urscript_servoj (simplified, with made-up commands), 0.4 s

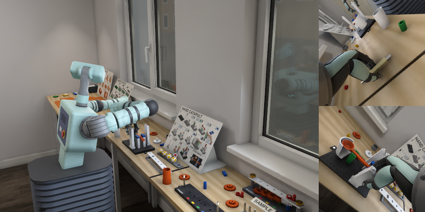R joints 111 23 -82 116 101 -114 155, 393 85 120, -5 2 -100, 100 2 -5, 31, tips 13 18 105, 18 61 106, 4 61 105. L joints 59 63 -31 34 147 -123 -68, 529 499 14, 0 0 -100, 0 100 0, 22, tips 13 -23 105, 18 -58 106, 4 -57 105. Torso joints 167. Base. Camera -273 -1656 816, 43 86 -27, 89 -46 -3
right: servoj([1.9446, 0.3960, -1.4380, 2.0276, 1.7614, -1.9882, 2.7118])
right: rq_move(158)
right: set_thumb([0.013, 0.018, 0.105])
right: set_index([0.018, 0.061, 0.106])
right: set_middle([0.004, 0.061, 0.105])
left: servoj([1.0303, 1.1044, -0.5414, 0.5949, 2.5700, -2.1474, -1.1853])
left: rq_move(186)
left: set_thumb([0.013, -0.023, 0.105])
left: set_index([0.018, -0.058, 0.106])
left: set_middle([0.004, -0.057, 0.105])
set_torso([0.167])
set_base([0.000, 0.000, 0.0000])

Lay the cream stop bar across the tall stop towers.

right: rq_move(159)
right: set_thumb([0.012, 0.018, 0.105])
right: set_middle([0.003, 0.061, 0.105])
left: rq_move(255)
left: set_thumb([0.016, -0.042, 0.100])
left: set_index([0.018, -0.047, 0.103])
left: set_middle([0.004, -0.046, 0.100])
set_base([0.000, 0.000, 0.0001])
